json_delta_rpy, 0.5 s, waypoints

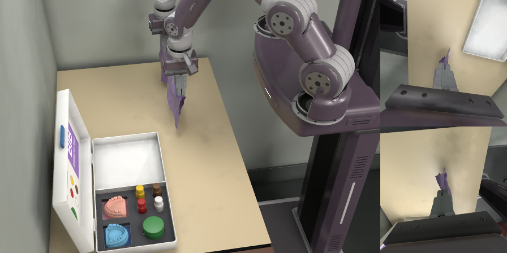R 381 -308 172, 0 -1 -100, -99 -13 0, 2. L 366 -83 173, 0 -1 -100, 100 5 0, 2. Base. Camera 530 1082 1088, -12 -73 -67, -99 16 0

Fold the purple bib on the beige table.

{"right": {"position": {"x": 94.1, "y": 41.9, "z": 4.7}, "rotation": {"roll": 0.1, "pitch": -0.1, "yaw": 20.1}, "grip": 0.05}, "left": {"position": {"x": 16.7, "y": 25.7, "z": 4.0}, "rotation": {"roll": 0.7, "pitch": -0.1, "yaw": 20.3}, "grip": 0.00}, "base": {"forward": -0.1, "left": 0.2, "turn_left": 0.0}}
